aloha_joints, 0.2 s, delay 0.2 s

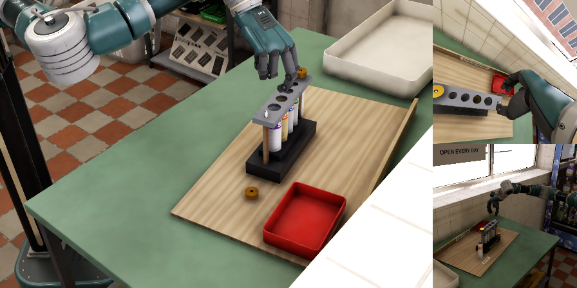R joints 85 57 -74 89 51 -95 75, 619 -364 233, -1 0 -100, 65 -76 0, 37, tips 15 21 124, 23 73 125, 7 74 125, -10 40 66, -21 40 59. Torso joints 693. Base. Camera 530 -1220 748, -3 79 -61, 100 -1 -5
[1.491, 0.989, -1.288, 1.557, 0.882, -1.659, 1.313, 0.39, 0.015, 0.021, 0.124, 0.023, 0.073, 0.125, 0.007, 0.074, 0.125, -0.010, 0.040, 0.066, -0.021, 0.040, 0.059, 0.693, 0.000, 0.000, 0.000]

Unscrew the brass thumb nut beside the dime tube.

[1.500, 0.719, -1.308, 1.349, 0.806, -1.865, 1.611, 0.39, 0.015, 0.021, 0.124, 0.023, 0.073, 0.125, 0.007, 0.073, 0.125, -0.010, 0.040, 0.066, -0.021, 0.040, 0.059, 0.694, 0.000, 0.000, 0.000]
